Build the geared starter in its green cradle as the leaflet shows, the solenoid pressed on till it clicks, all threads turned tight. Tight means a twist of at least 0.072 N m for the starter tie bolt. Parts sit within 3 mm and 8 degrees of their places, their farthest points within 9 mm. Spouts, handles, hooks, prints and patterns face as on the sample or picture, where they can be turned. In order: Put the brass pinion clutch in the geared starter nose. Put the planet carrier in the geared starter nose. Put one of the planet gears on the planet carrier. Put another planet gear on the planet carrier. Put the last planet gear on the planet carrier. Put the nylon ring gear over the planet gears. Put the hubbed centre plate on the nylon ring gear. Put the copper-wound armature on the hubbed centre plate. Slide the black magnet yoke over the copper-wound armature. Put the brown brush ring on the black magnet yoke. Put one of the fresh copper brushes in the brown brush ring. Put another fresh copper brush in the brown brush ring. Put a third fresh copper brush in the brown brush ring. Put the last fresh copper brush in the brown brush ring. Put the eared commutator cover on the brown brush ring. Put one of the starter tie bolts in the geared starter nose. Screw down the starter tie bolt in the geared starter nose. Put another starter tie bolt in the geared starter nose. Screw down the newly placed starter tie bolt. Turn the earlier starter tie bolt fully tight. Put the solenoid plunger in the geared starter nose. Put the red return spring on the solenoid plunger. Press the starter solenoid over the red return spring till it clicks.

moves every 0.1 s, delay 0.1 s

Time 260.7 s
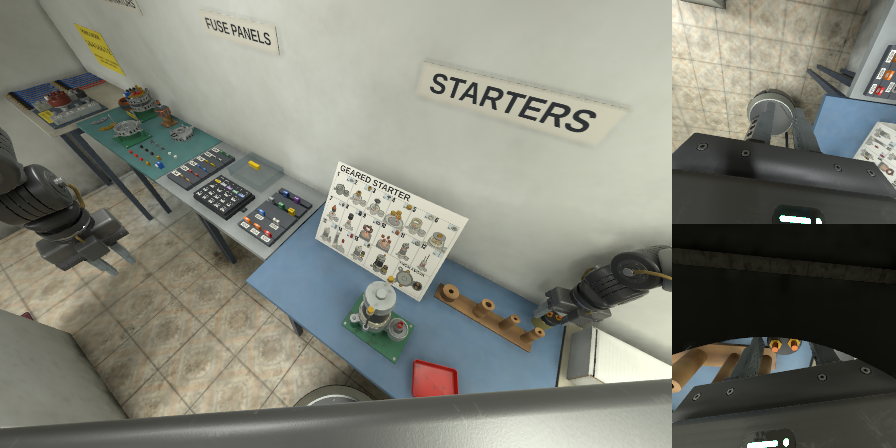C550 R653682313500600500595500470058e654563275 L385621320500600500565500576026e358515277

R500500500501500500478
hold
R500500500500500500500
hold
hold
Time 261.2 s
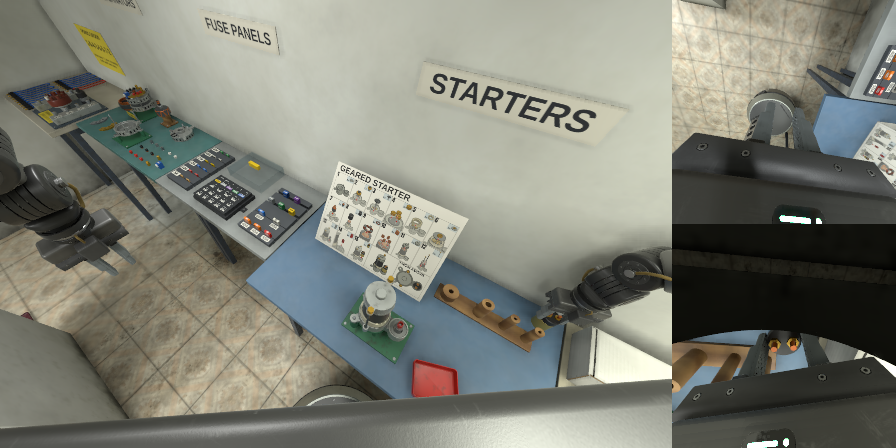C550 R652682313500600500595500470043e654563275 L385621320500600500565500576026e358515277

R500499500500500500491
R500496500
R500490500
R497477500500499500500
R493462499500498500500
R483452499500494500500
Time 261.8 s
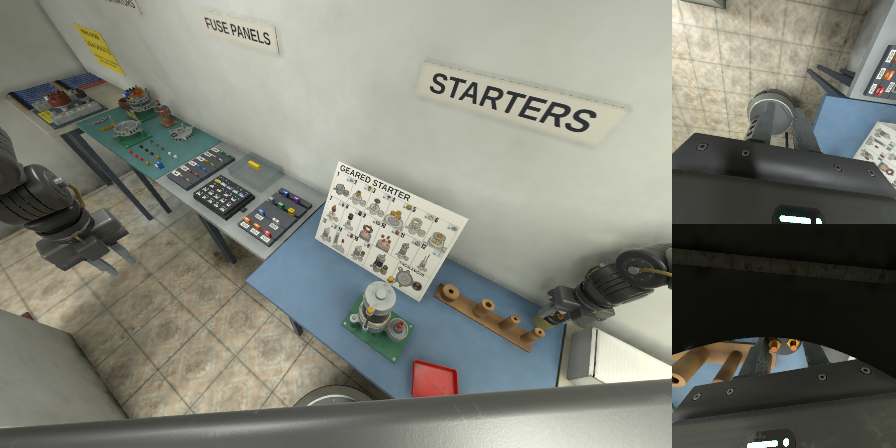C550 R652676313500600500596500471043e655560270 L385621319500600500565500576026e358515276

R472450497500490500500
R460457497500486500500
R451467496500483500500
R445478496500481500500
R443486496499479500500
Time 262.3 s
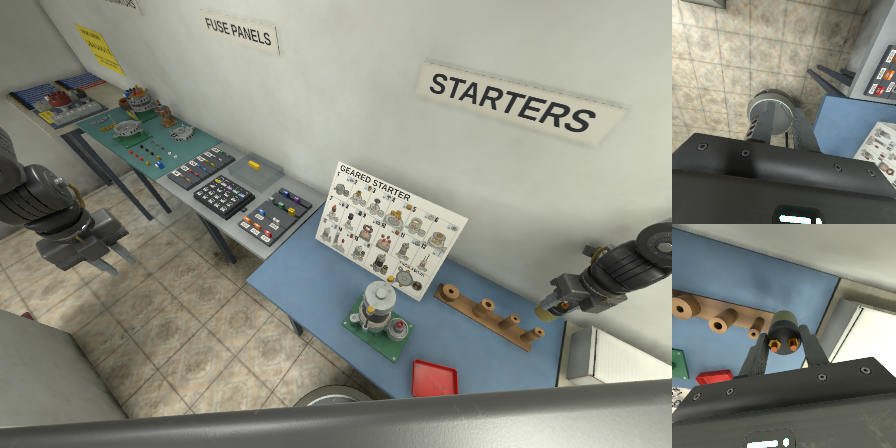C550 R635656312501600501600499492043e657555266 L385621320500600500565500576026e358515277

R443491496499479501500
R443493496500480501500
R442493495500480500500e485501541
R443493495500480500500
R443493496499479500500
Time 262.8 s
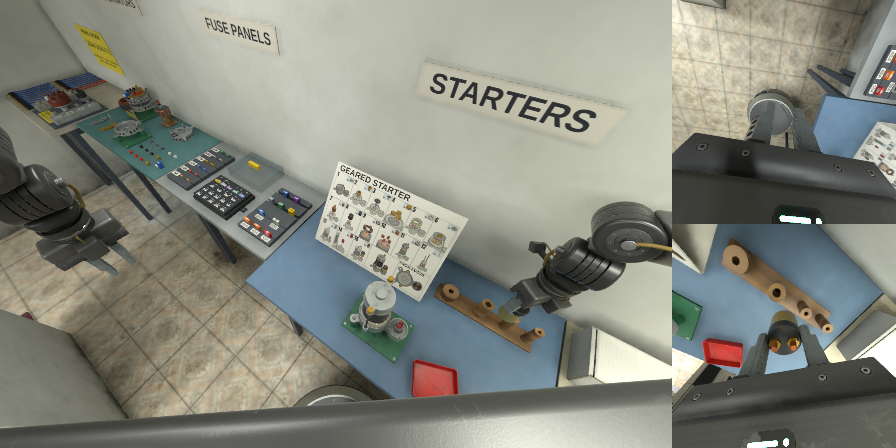C550 R606652310501600501596499527043e651556284 L385621320500600500565500576026e358515277

R442493495499479501500
R442493496500479500500e461503558
R443493495500480500500e452496561
R443493495500480500500e443491562
R443493495499480500500e435487558 Le500500499
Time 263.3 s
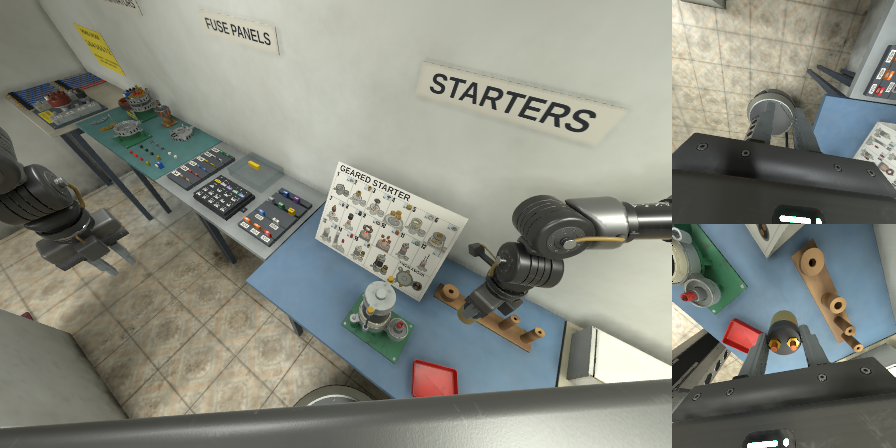C550 R577649307501600501581499559043e629556313 L385621320500600500565500576026e358515277

R444494495499480500500e430488552
R444496495500480500500e427494544
R446498495500480500500e430501534
R451502495500482500500e438504524 Le501499501
R463506496500487501500e451500516
